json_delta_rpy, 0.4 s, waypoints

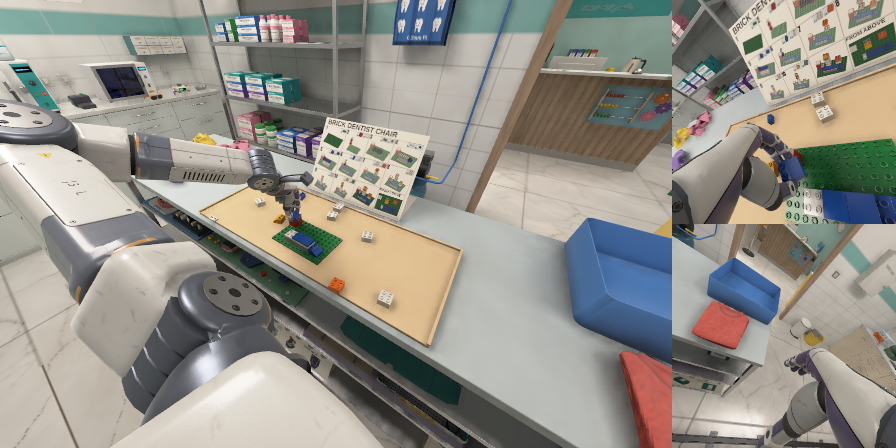R 351 -486 308, 0 0 -100, 100 0 0, 96, tips 15 -12 123, 21 106 124, 4 106 125, -13 107 122, -28 104 102. L 355 605 92, 2 -2 -100, -73 -69 0, 26, tips 15 -26 124, 24 -66 126, 6 -67 125, -10 -43 56, -22 -42 51. Base. Head 52 39. Camera 103 67 518, 48 61 -63, 78 -62 0

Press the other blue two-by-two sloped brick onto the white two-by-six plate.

{"right": {"position": {"x": 0.1, "y": 0.1, "z": 0.0}}, "left": {"position": {"x": -27.4, "y": -21.4, "z": -16.5}, "rotation": {"roll": -0.3, "pitch": -0.6, "yaw": -25.8}, "grip": 0.11, "thumb": {"thumb_x": 3.1, "thumb_y": -28.0, "thumb_z": -10.0}, "index": {"index_x": -2.2, "index_y": 16.1, "index_z": -5.2}, "middle": {"middle_x": -0.5, "middle_y": 13.9, "middle_z": -5.2}, "ring": {"ring_x": -0.1, "ring_y": -0.2, "ring_z": -0.2}, "little": {"little_x": 0.3, "little_y": 0.0, "little_z": 0.0}}, "base": {"forward": 0.0, "left": -0.1, "turn_left": 0.0}}
